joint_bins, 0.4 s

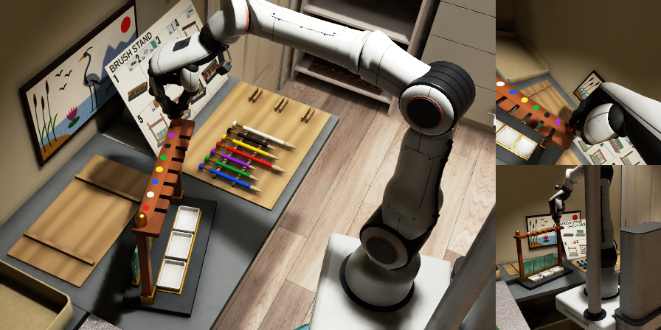R joints 23 -3 101 6 60 -55, 587 -127 1244, 0 0 -100, 99 12 0, 0, tips 22 59 176, 34 71 177, 9 71 176, -14 57 90, -30 56 81. Torso joints 576. Base. Camera 221 838 2159, 13 -67 -73, -96 -26 7

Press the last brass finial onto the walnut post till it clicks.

128 129 131 130 124 127 0 126 117 134 129 132 131 129 132 131 128 129 123 128 129 125 128 128 128 128
